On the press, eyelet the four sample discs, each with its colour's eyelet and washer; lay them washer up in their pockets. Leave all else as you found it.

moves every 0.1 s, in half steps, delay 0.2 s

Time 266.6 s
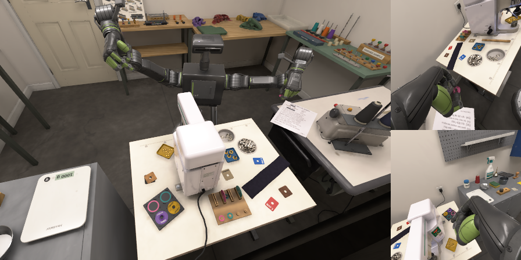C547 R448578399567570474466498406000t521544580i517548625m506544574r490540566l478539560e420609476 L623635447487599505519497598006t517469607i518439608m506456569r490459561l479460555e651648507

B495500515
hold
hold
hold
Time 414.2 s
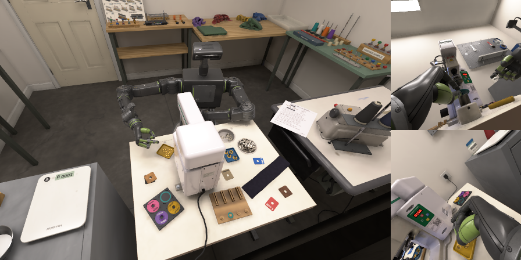C547 R461661381595518475474500403000t521544580i517548625m506544574r490540566l478539560e393670486 L498668408474512404497599514000t515459624i516447625m507455565r490458558l478459552e584667448

hold
hold
hold
hold
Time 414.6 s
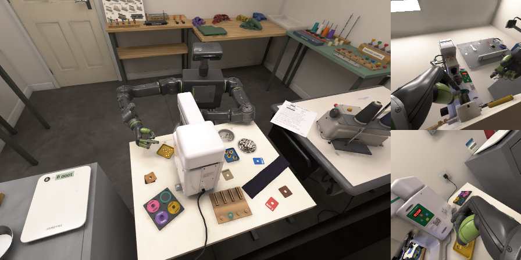C547 R461661381595518475474500403000t521544580i517548625m506544574r490540566l478539560e393670486 L498668408474512404497599514000t515459624i516447625m507455565r490458558l478459552e584670448

Le493476500
L503500501e480448503
Le477438505
Le476440508
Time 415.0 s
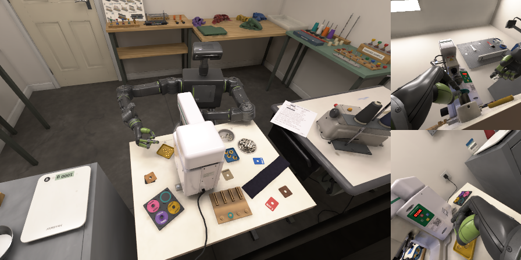C547 R461661381595517475474500403000t521544580i517548625m506544574r490540566l478539560e393670486 L498668408473512404497599514000t515459624i516447625m507455565r490458558l478459552e584668448

L503496501e473442510
Le481464507
hold
hold
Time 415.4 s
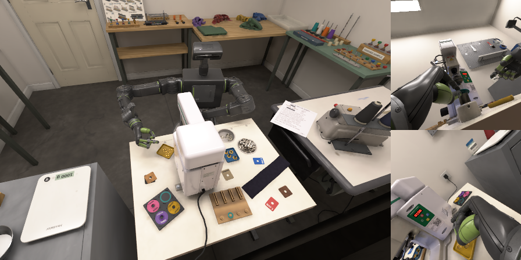C547 R461661381595517475474500403000t521544580i517548625m506544574r490540566l478539560e393670486 L498668408473512404496599513000t515459624i516447625m507455565r490458558l478459552e579655450

hold
hold
Lt501494498i501506498
Lt500498499i500502499
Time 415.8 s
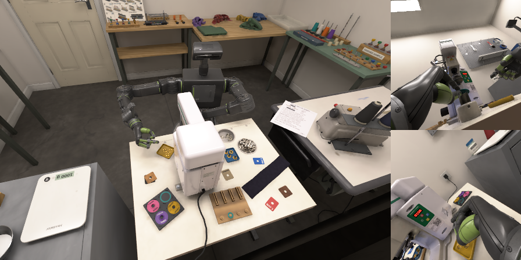C547 R461661381595518475474500403000t521544580i517548625m506544574r490540566l478539560e393670486 L498668408473512404496599514000t515459624i516447625m507455565r490458558l478459552e578653450

Lt500501500i500499500
Lt500503500i500497500
Lt500505500i499495500
Lt500508500i499493500m500502503r500502503l500501503
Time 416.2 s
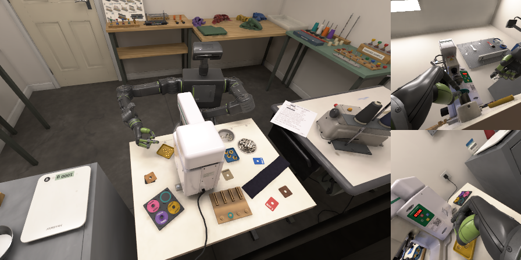C547 R461661381595518475474500403000t521544580i517548625m506544574r490540566l478539560e393670486 L498668408473512404496599514000t515460624i516446626m507455565r490458558l478459552e578653450

Lt500506500i499495500m500501505r500502504
Lt500503500m500499504r500503504
L502498503m500499504r500502503l500500502
L506498513r500500502
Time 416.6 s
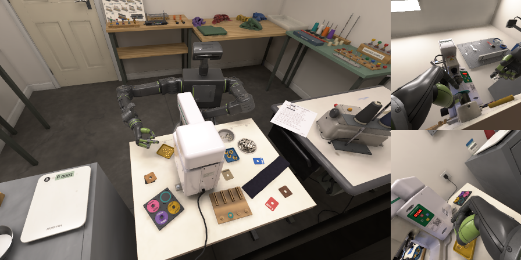C547 R461661381595518475474500403000t521544580i517548625m506544574r490540566l478539560e393670486 L498668408473512404497599514005t515467624i515439625m507456569r490460561l478460555e578653450

L509498522r500500502l500500502e512512497
L515494524507498500500m499500502e521522496
L521488522514498500500r500500502l501500502e534522498
L529480520522498501500m500500502e543514501
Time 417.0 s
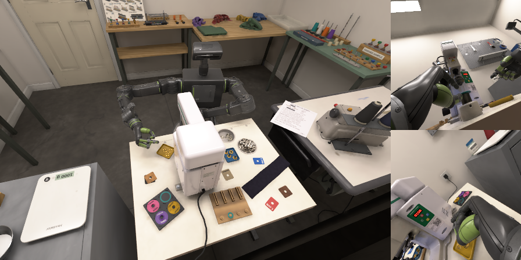C547 R461661381595517475474500403000t521544580i517548625m506544574r490540566l478539560e393670486 L499668411473513404497599514005t515468624i515439626m507456572r490461564l478460557e579654450

L536474516529496501500r500499501e548500505
L540472515531496500500m500501501r500499501l500501501e544486510
L538472516531496500500e541480512
L537472514531496500500e537478514
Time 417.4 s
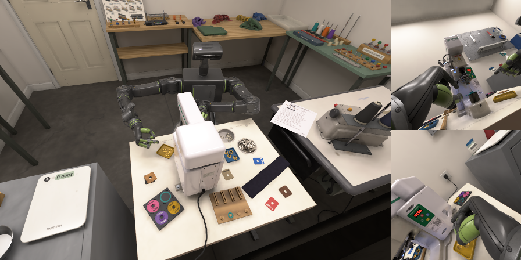C547 R461661381595518475474500403000t521544580i517548625m506544574r490540566l478539560e393670486 L506665415476530408495594532005t515467624i515439626m506456574r490460565l479460558e588657451

L535474514531498500500e535468518
L528480511523498500500l501500501e524472516
L519486507514498500500e515482509
L509494504507498500500
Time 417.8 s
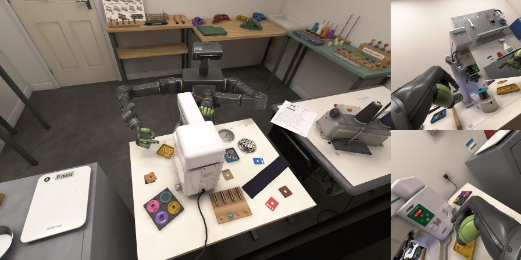C547 R461661381595518475474500403000t521544580i517548625m506544574r490540566l478539560e393670486 L513660418477550417494585553005t515467624i515439625m506457574r490460566l478461559e597652454

hold
hold
hold
Lt500501500i500498500
Lt500510502i499487502
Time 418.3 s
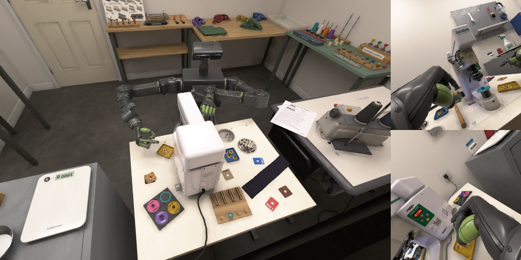C547 R461661381595517475474500403000t521544580i517548625m506544574r490540566l478539560e393670486 L515659419478554419494582557005t515467624i515439625m506457574r490460566l479461560e599649455

Lt500526502i499471502
Lt500537500i499463499
Lt501534497i501469496
Li501483496
hold
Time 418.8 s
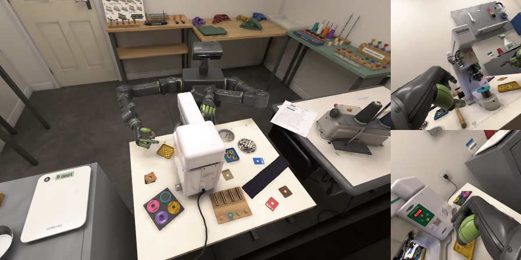C547 R461661381595518475474500403000t521544580i517548625m506544574r490540566l478539560e393670486 L515659419478554419494582557042t515491627i514411628m506457574r490460566l479461560e599649455

Lt500503499
hold
hold
hold
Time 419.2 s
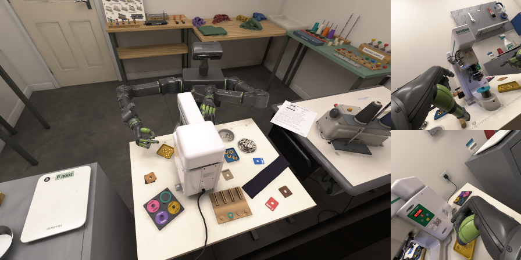C547 R461661381595517475474500403000t521544580i517548625m506544574r490540566l478539560e393670486 L515659419478554419494582557071t515512623i515394624m506457574r490460566l479461560e599649455

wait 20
L520496495506500501500t500487502i500514502
L542496488513498501500t500484500i500517498
L568494481520498502500t500486498i500515496
L584492476526498500500t499491493i500513485e586504543
L595492471529496501500t500489486i501512485e590500554
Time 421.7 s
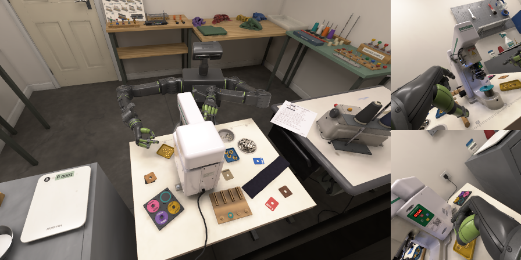C547 R461661381595517475474500403000t521544580i517548625m506544574r490540566l478539560e393670486 L519659418478558421493580560054t516501625i515407625m506457574r490460566l479461560e604650457

L599490469529496501500t500490485i501510489
L600490468529496501500t501489489i501509496
L600492468531496500500t501491495i500502499
L600492468531496500500t500496498i500501499m500500499r500500499l500500499
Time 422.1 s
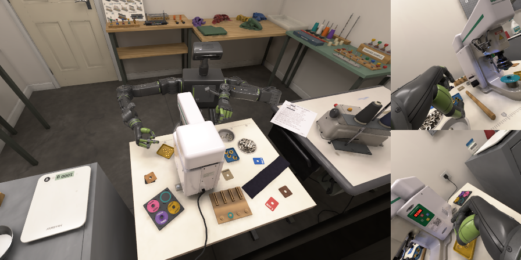C547 R461661381595518475474500403000t521544580i517548625m506544574r490540566l478539560e393670486 L539658412479572434491565575031t516486612i516424609m506457574r490460566l479461560e623652468

L599492469529494501500t500497500i500503500m500500501r500500499l500501500e540500546
L600492468529494501500t500498500m500500501r500500501l500501500
L601492465530496503500r500500501l500500501
L601492465530496503500t501498500l500499500
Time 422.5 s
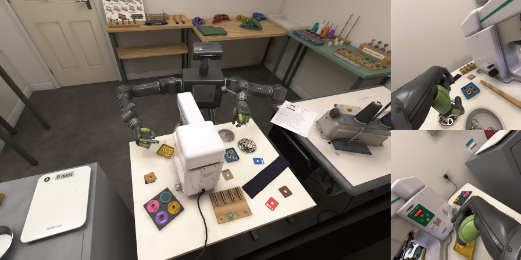C547 R461661381595518475474500403000t521544580i517548625m506544574r490540566l478539560e393670486 L561657406480585451488547587022t516479606i517428607m506457574r490460566l479461559e634654479

L599494466531496500500t500499499i500503499m500500499r500500499l500499499
L600492468529496498500t500498500i500501500l500500499
L599492469528496499500t500499499i500502499
L599494466529494501500t500499500i500499500e484482486
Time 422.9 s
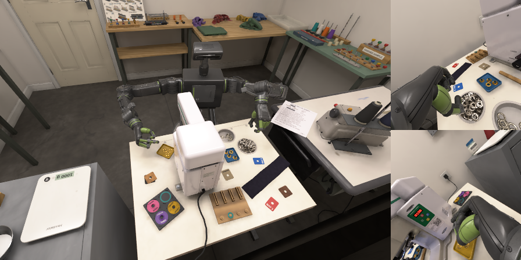C547 R461661381595518474474500403000t521544580i517548625m506544574r490540566l478539560e393670486 L583657400480594472484525595017t517476606i517431608m506457575r490460566l479461560e638654483

L599494466531494500500l500500501e474476476
L596492469528496499500r500500501e466472472
L588494471523496500500
L564496479518496498500
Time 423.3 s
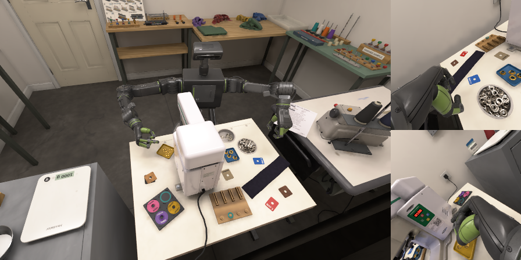C547 R461661381595518474474500403000t521544580i517548625m506544574r490540566l478539560e393670486 L604656394479598493481503598016t517475606i517432607m506457574r490460566l478461559e635651480

L544496487511496498500
L522496493506498499500
hold
L501498502
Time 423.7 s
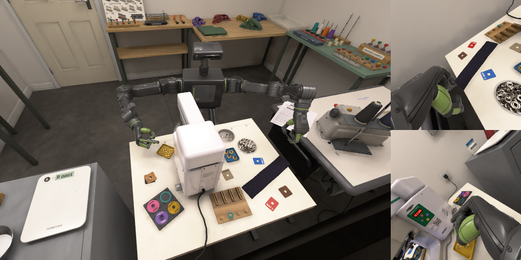C547 R461661381595518474474500403000t521544580i517548625m506544574r490540566l478539560e393670486 L618656389479597507480489597016t517475606i517431607m506457574r490460566l478461560e627646474

hold
R501496502 L501496502
R501486502e500490500 L501488502e501490502
R501470502e500472500 L501470502e504472502
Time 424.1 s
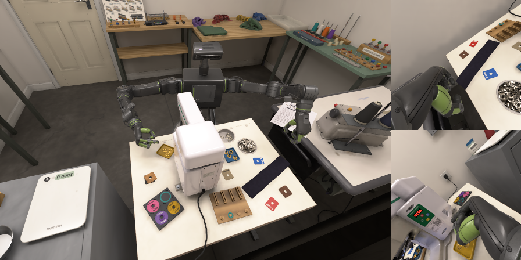C547 R461661381595518475474500403000t521544580i517548625m506544574r490540566l478539560e393670486 L619656389479597508479487597016t517475606i517431607m506457574r490460566l478461560e626645473

R501456502e500458500 L501454502e504458502
R499452503e500452500 L499450503e501454502
R499456503e500454500 L501456502e501458502
R501466502e500466500 L501466502e501468502
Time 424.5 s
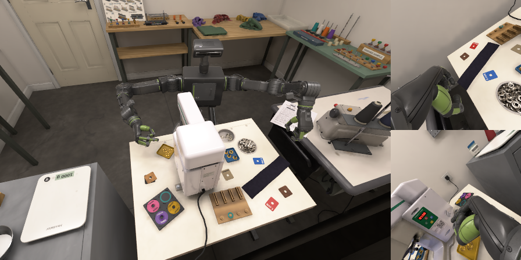C547 R461655381595517475474500403000t521544580i517548625m506544574r490540566l478539560e393665486 L620650389479597508479488597016t517475606i517431607m506457574r490460566l478461560e626640473

R501482502e500484500
hold
hold
hold
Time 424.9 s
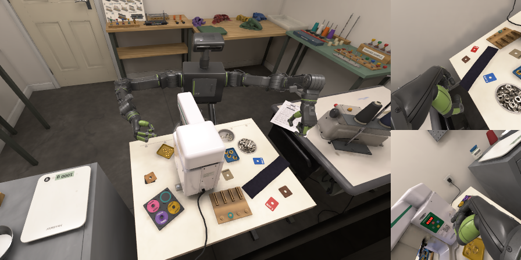C547 R461649381595518474474500403000t521544580i517548625m506544574r490540566l478539560e393657486 L620643389479597508479488597016t517475606i517431607m506457574r490460566l478461560e626633473

hold
hold
B503502493
B507506481
B513511467
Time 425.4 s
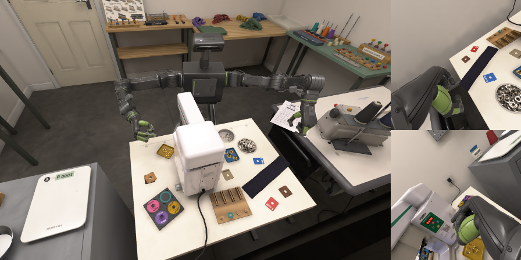C547 R461649381595518475474500403000t521544580i517548625m506544574r490540566l478539560e393657486 L620643389479597508479488597016t517475606i517431607m506457574r490460566l478461560e626633473

L503500498 B518516454
B522519443
B525521435
B527522430
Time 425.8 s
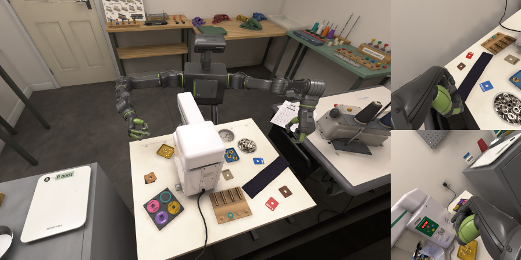C547 R452648383592517466465500406000t521544580i517548625m506544574r490540566l478539560e393657493 L611643376480597510488488599016t517475606i517431607m506457574r490460566l478461560e625633459

B529523426
B528523427
B526521432
B524519439
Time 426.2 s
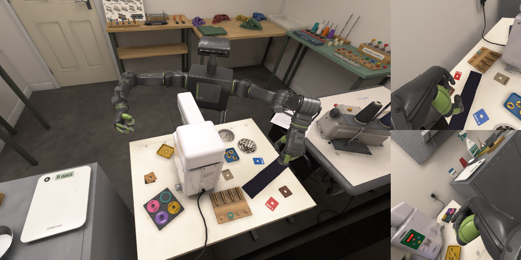C547 R432648389583518447446500416000t521544580i517548625m506544574r490540566l478539560e398657509 L586643349482597514509488599016t517475606i517431607m506457574r490460566l478461560e617633427

B520516449
B515513460
B510509473
B505504487
